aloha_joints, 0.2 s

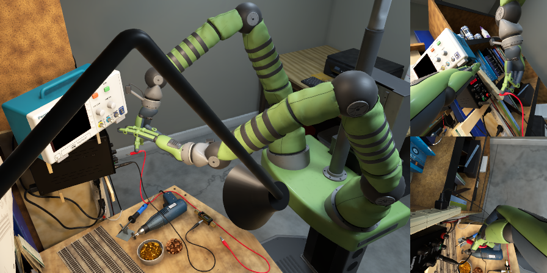R joints -20 16 -29 105 1 38 98, 655 -272 1144, 45 68 -57, 0 -64 -76, 0, tips 17 35 146, 15 54 144, 7 35 72. L joints -35 33 -8 111 -28 -32 7, 649 -157 1171, 46 -49 -74, -51 54 -67, 31, tips 63 -122 85, 27 -162 112, 4 -174 119. Torso joints 518. Camera 871 675 1848, -37 -73 -57, -89 45 0
[-0.607, 0.578, -0.134, 1.933, -0.487, -0.559, 0.120, 0.27, 0.063, -0.122, 0.085, 0.027, -0.162, 0.112, 0.004, -0.174, 0.119, -0.353, 0.277, -0.515, 1.833, 0.017, 0.672, 1.702, 0.00, 0.017, 0.035, 0.146, 0.015, 0.054, 0.144, 0.007, 0.035, 0.072, 0.518]

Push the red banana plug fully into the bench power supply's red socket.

[-0.604, 0.575, -0.133, 1.937, -0.490, -0.560, 0.121, 0.27, 0.063, -0.122, 0.085, 0.027, -0.163, 0.112, 0.004, -0.174, 0.119, -0.358, 0.276, -0.515, 1.833, 0.015, 0.673, 1.707, 0.00, 0.015, 0.040, 0.146, 0.016, 0.047, 0.142, 0.007, 0.035, 0.068, 0.518]
